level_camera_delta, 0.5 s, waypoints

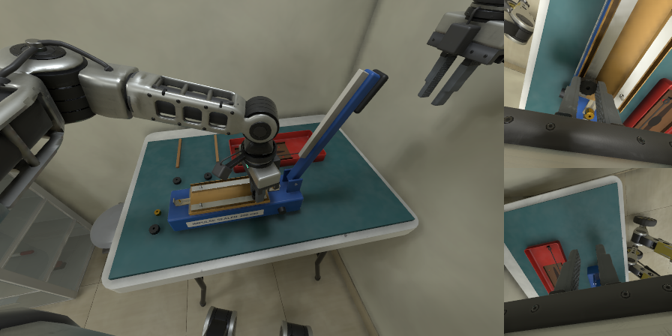R 358 174 361, 0 100 0, 19 0 -98, 24. L 13 386 278, 0 100 0, -37 0 93, 22. Base. Head 9 47. Camera 497, 0 73 68, 100 0 0

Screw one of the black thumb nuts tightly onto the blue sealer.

R500500500 L500500500500494500511 B500500500 E499499
